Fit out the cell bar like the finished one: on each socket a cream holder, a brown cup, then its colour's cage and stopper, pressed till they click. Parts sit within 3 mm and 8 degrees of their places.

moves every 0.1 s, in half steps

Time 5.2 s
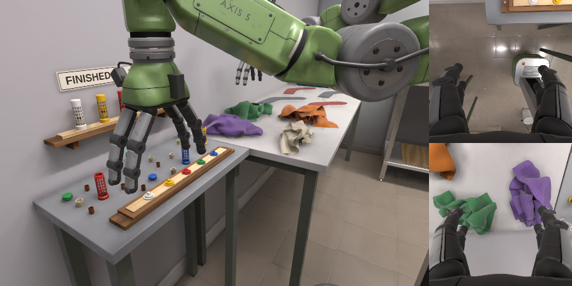C521 R541542548500600500442500419126t518426647i518574647m482574647r482426647e586493487 L481542341500600500559500581126t518574647i518426647m482426647r482574647e553505343

R503498497 L502500499t500499500i500501500m500501500r500499500
Rt500506500i500494500m500494500r500506500 L502500499500514500500t500494500i500506500m500506500r500494500
Rt500512500i500489500m500489500r500511500 L502498499500538500500t500488500i500512500m500512500r500488500
Ri500489500m500489500r500511500 L501498497500566500500t500489500i500512500m500512500r500488500
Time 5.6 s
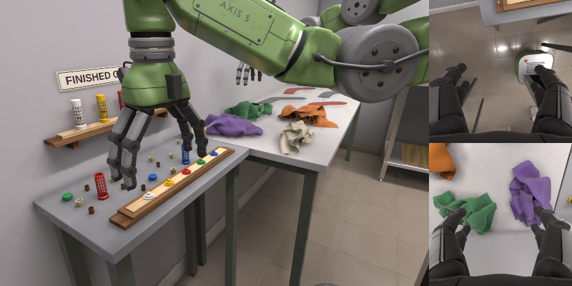C521 R541542548500600500442500419115t518435647i518566647m482566647r482434647e586493487 L481541341500600500572500569114t518565647i518435647m482435647r482565647e553506343

Rt500509499i500489499m500489499r500511499 L501498497500588500500t500491500i500511500m500511500r500489500
Rt500506500i500489500m500489500r500511500 L501500497500602500500t500494500i500511500m500511500r500489500
Rt500505500i500489500m500489500r500511500 L502500499500606500500t500495500i500511500m500511500r500489500
Rt500506500i500488500m500488500r500512500 L502500499500608500500t500495500i500511500m500511500r500489500
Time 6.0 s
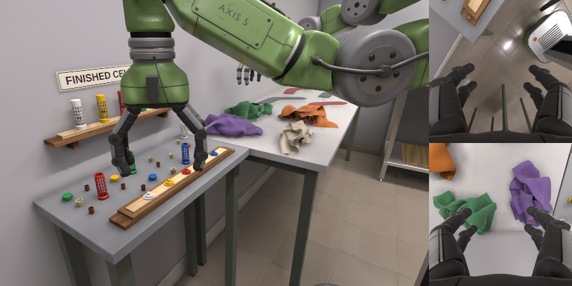C521 R541542548500600500442500419094t518443647i518553647m482553647r482447647e586493487 L481542341500600500600500504093t518557647i518448647m482448647r482552647e553507343

Rt500507500i500489500m500489500r500511500 L502498499500606500500t500493500i500511500m500511500r500489500
Rt500508500i500489500m500489500r500511500 L501498497500606500500t500492500i500511500m500511500r500489500
Rt500508500i500488500m500488500r500512500 L503500497499606498500t500492500i500511500m500511500r500489500
Rt500508500i500488500m500488500r500512500 L501500497499608498500t500491500i500512500m500512500r500488500
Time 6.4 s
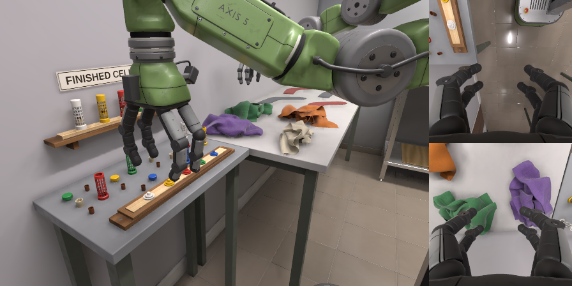C521 R541542548500600500442500419071t518452647i518539647m482539647r482461647e586493487 L481542341500600500575500434071t518548647i518460647m482460647r482540647e553507343

Rt500509500i500488500m500488500r500512500 L502498499500608500500t500491500i500512500m500512500r500488500
Rt500509500i500488500m500488500r500512500 L502498499502608499500t500491500i500512500m500512500r500488500
Rt500510500i500488500m500488500r500512500 L502500499500606500500t500490500i500513500m500513500r500487500
Rt500512500i500494500m500494500r500506500 L501500497500608500500t500488500i500506500m500506500r500494500
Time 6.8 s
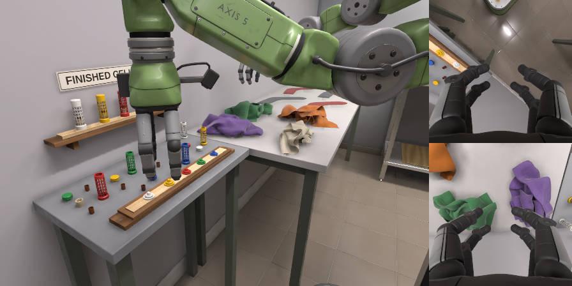C521 R541542548500600500442500419046t518464647i518526647m482526647r482474647e586493487 L481542341500600500509500400045t518536647i518474647m482474647r482526647e553507343

Rt500512500i500494500m500494500r500506500 L502498499500608500500t500488500i500506500m500506500r500494500
Rt500512500 L502498499500598500500t500487500
Rt500505499i500491498m500491498r500509498 L502498499500584500500t500495498i500511497m500511497r500489497
Rt500517494i500473489m500473489r500527489 L501500497500556500500t500483494i500528489m500528489r500472489
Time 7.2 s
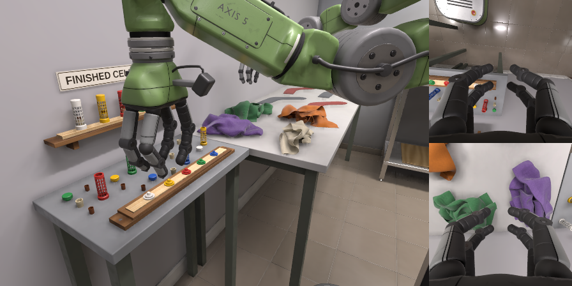C521 R541542548500600500442500419027t518476646i518519646m482519646r482481646e586493487 L481541341501600500447500416025t518523646i518482646m482482646r482518646e553507343

Rt500503500i500501500m500501500r500499500 L501500497500526500500t500497499i500503499m500503499r500497499
Rt500510498i500491497m500491497r500509497 Lt500489497i500510496m500510496r500490496
Rt500495503i500514505m500514505r500486505 Lt500506503i500484505m500486505r500514505
hold
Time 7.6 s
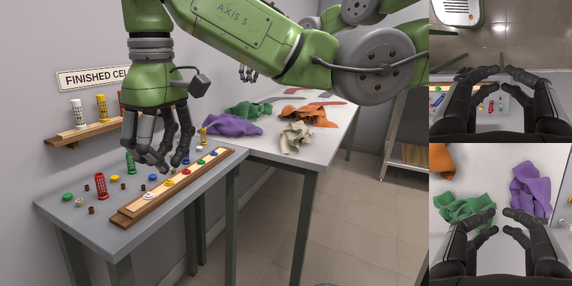C521 R541542548500600500442500419014t518483645i518514645m482514645r482486645e586493487 L481542341501600500441500419013t518517645i518488644m482488644r482512644e553507343

Li500488504m500488504r500512504
L504498499t500502501
R504496494
L503498497
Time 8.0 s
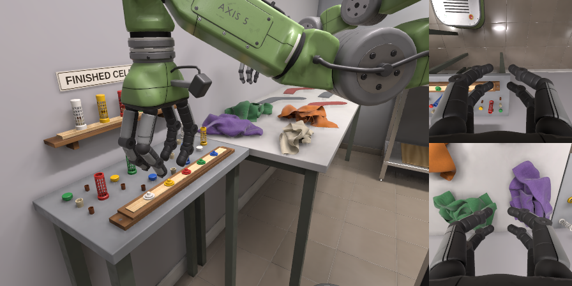C521 R541541548500600500442500419025t518479647i518520646m482521647r482479647e586493487 L481542341501600500442500419025t518521646i518479646m482479647r482521647e553507343

hold
hold
hold
R510498473
R518498452
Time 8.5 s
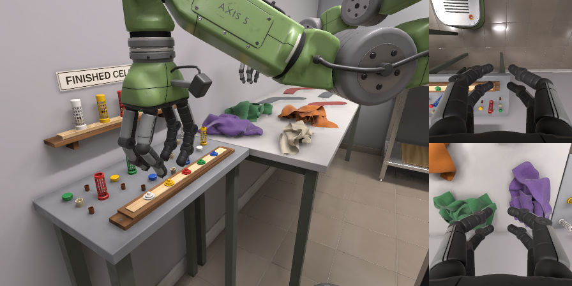C521 R542541547500600500442500419025t518479647i518520646m482521647r482479647e587496486 L481541341501600500442500419025t518521646i518479647m482479647r482521647e553506343

R520500445
R517496456
R514498461
R511500465
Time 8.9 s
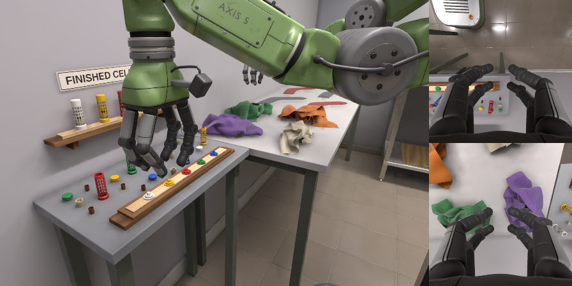C521 R545541537500600501442500419025t518479647i518520646m482521647r482479647e589506480 L481541341501600500442500419025t518521646i518479647m482479647r482521647e553506343

R511500465
R515498463
R519496449
R521496432
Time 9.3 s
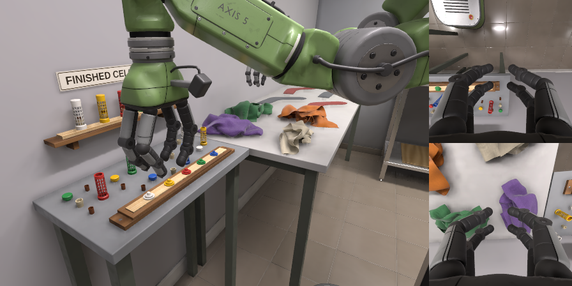C521 R547542529500600500442500419025t518479647i518520646m482521647r482479647e593507473 L481542341501600500442500419025t518521646i518479647m482479647r482521647e553506343

R525496422
R525494428
R519494443
R511496469
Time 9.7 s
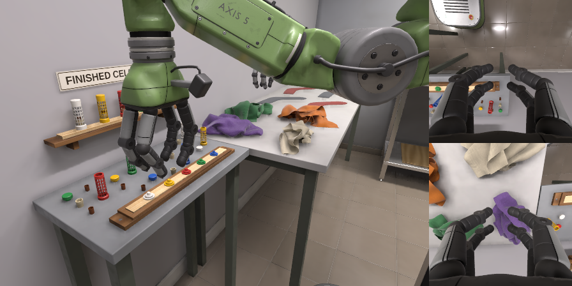C521 R552541515500600501442500419025t518479647i518520646m482521647r482479647e600507461 L481541341501600500442500419025t518521646i518479647m482479647r482521647e553506343

hold
hold
hold
hold
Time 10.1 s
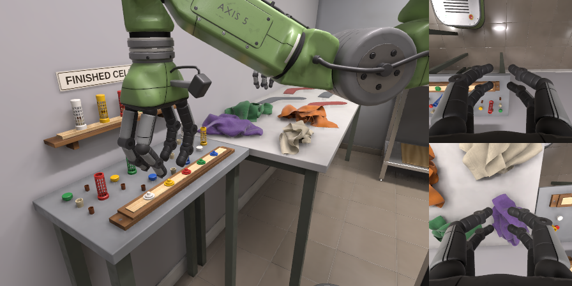C521 R552541514500600500442500419025t518479647i518520646m482521647r482479647e600506461 L481542341501600500442500419025t518521646i518479647m482479647r482521647e553506343

hold
R503498497 B502504501
B508513502
B516526503
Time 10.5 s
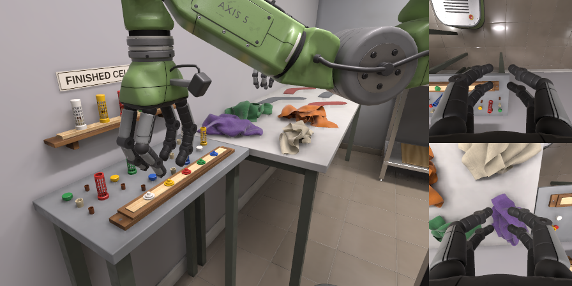C521 R551541513500600500442500419025t518479647i518520646m482521647r482479647e598506460 L480541340500600500442500419025t518521646i518479647m482479647r482521647e551507342

B524538505
B529547506
B532552507
L497502497 B533554507
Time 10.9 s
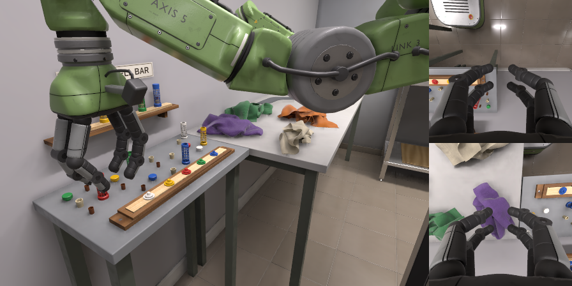C521 R528541503500600500443500418025t518479647i518520646m482521647r482479647e577506451 L460542329501600500443500418025t518521646i518479647m482479647r482521647e532507333

B530550507
B525542506
B519531504
B512519503
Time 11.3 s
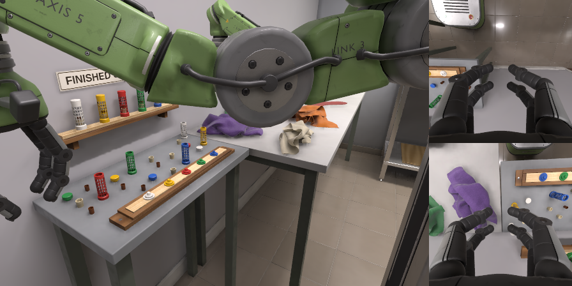C521 R505541493501600500445501417025t518479647i518520646m482521647r482479647e557506442 L441542318501600500445501417025t518521646i518479647m482479647r482521647e514506323

hold
hold
hold
hold
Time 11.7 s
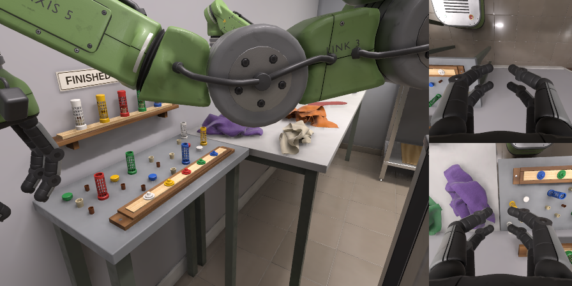C521 R505541493500600500445500417025t518479647i518520646m482521647r482479647e555506441 L441541318500600500445500417025t518521646i518479647m482479647r482521647e512506322

hold
hold
hold
hold
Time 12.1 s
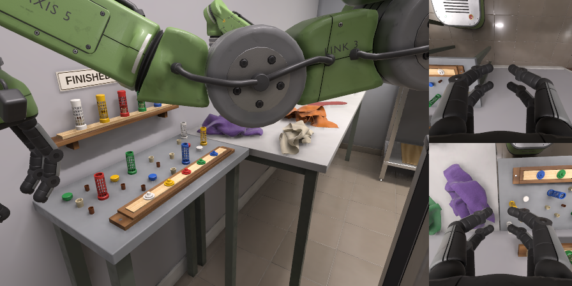C521 R504541493500600500445500417025t518479647i518520646m482521647r482479647e554506441 L440542317501600500445500417025t518521646i518479647m482479647r482521647e511506322

hold
hold
hold
R502506499e498508501 L502508499e498508501
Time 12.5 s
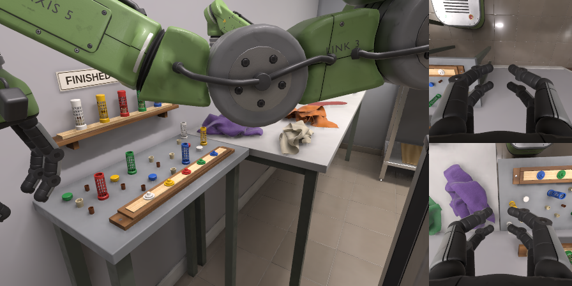C521 R504541493500600500445500417025t518479647i518520646m482521647r482479647e554506441 L440541317501600500445500417025t518521646i518479647m482479647r482521647e512506322

R499522498e498522501 L500524500e498524501
R499540498e498540501 L500540500e498540501
R502548499e498550501 L502546499e498548501
R503548501e498552501 L502548499e498550501
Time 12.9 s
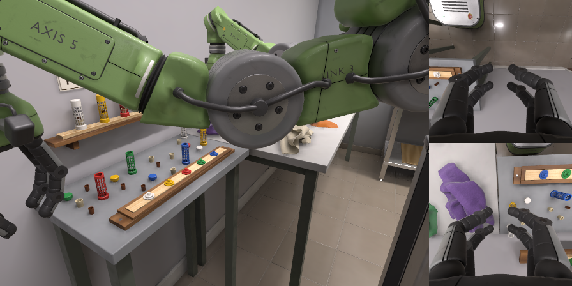C521 R504548492500600500445500417025t518479647i518520646m482521647r482479647e554514441 L440549317501600500445500417025t518521646i518479647m482479647r482521647e512514322

R504542501e498544501 L504542499e498544501
R504528499e498530501 L504530499e498532501
hold
R501500497
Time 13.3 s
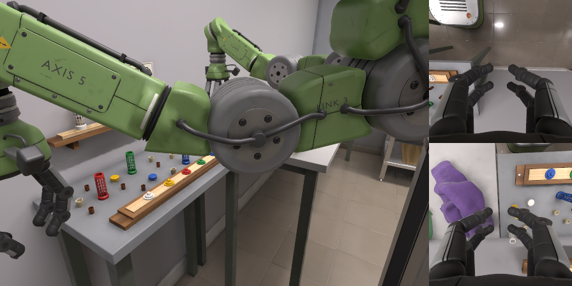C521 R504555493500600500445500417025t518479647i518520646m482521647r482479647e554520441 L440555317501600500445500417025t518521646i518479647m482479647r482521647e512520322

hold
hold
R502500499
R496502495 L497502505501498502500
R482510483501496504500 L489508525501490504500
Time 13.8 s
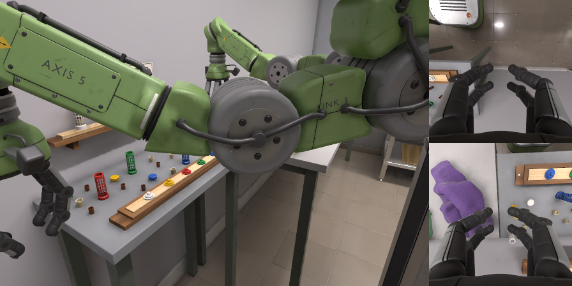C521 R504555492500600500445500417025t518479647i518520646m482521647r482479647e554520441 L440555318500600500445500416025t518521646i518479647m482479647r482521647e512520322

R464520468504492505500e492522482 L480516549504480507500
R447532450504490507500e490526472 L471524571506472511500e494514508
R433538440505488509500 L465530585506466513500
R428540436506488513500e488522483 L461532591504464513500e487528523
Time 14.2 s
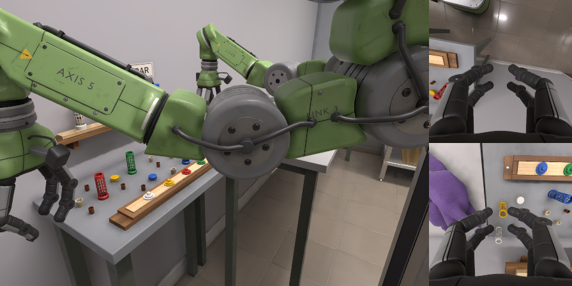C521 R493561484496600503451500413025t518479647i518520646m482521647r482479647e552526436 L434560331494600502461500408025t518521646i518479647m482479647r482521647e510524325

R428544436506488513500 L462534595505462515500
R428544436506488513500 L462534595505462515500
R428542436506486513500 L464534594504462518500
R428544436504486513500 L464536594503462516500
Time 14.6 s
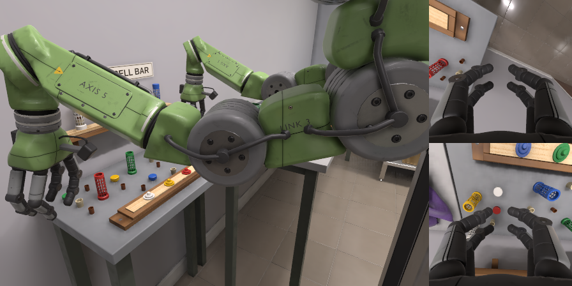C521 R478570471488599506459501409025t518479647i518520646m482521647r482479647e549531429 L425567350484599501487499401025t518521646i518479647m482479647r482521647e507529331

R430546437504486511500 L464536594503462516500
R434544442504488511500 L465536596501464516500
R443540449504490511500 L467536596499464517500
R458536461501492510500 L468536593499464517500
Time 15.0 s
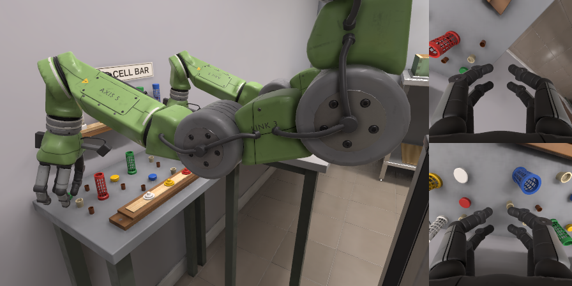C521 R463579459480598508467501406025t518479647i518520646m482521647r482479647e545536424 L417575370474597496514499401025t518521646i518479647m482479647r482521647e502531339

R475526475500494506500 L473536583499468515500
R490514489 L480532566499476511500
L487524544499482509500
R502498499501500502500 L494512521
